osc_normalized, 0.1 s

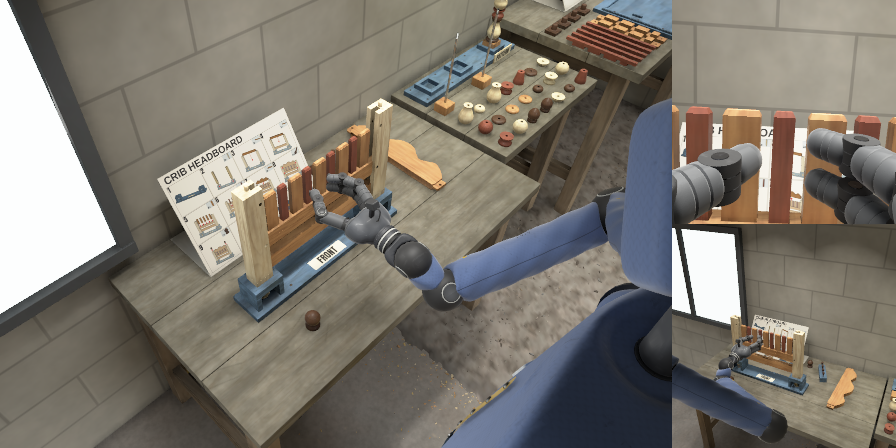R 775 -142 1018, 98 17 7, 17 -99 -1, 30, tips 0 -27 177, 15 25 178, -15 26 178. Base. Camera 26 359 1889, 55 -39 -74, -57 -82 1

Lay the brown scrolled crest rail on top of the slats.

[0.000, -0.019, -0.011, -0.036, 0.009, 0.014, 0.60, 0.000, -0.006, 0.000, 0.000, 0.006, 0.000, 0.000, 0.000, 0.000, 0.000, 0.000, 0.000]
